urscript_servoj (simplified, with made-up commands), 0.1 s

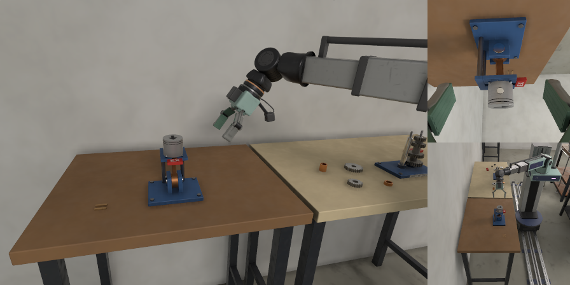R joints 55 92 95 98 30 -72 -59, 561 -532 177, 58 0 -81, 0 100 0, 96. Torso joints 699. Camera 741 123 399, -22 -91 -35, -97 23 3
servoj([0.9529, 1.6056, 0.095, 0.098, 0.5237, -1.2538, -1.0258])
rq_move(0)
set_torso([0.699])

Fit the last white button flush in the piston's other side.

halt
